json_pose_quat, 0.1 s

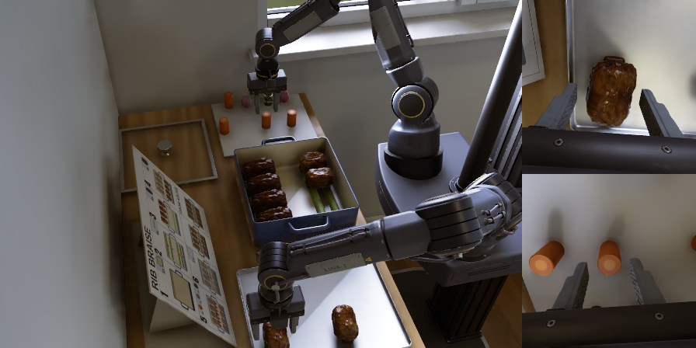R 418 -435 944, 0 0 -100, 100 -1 0, 45. L 566 290 907, 0 0 -100, -100 1 0, 69. Base. Camera 729 889 1946, -16 -71 -68, -98 22 0
{"right": {"position": [0.418, -0.435, 0.944], "rotation": [0.000, 0.709, 0.705, 0.001], "gripper": 0.045}, "left": {"position": [0.566, 0.290, 0.907], "rotation": [0.000, 0.703, -0.711, 0.001], "gripper": 0.069}, "base": [0.000, 0.000, 0.000]}

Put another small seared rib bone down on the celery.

{"left": {"position": [0.566, 0.290, 0.903], "rotation": [-0.001, 0.704, -0.710, 0.002], "gripper": 0.043}}
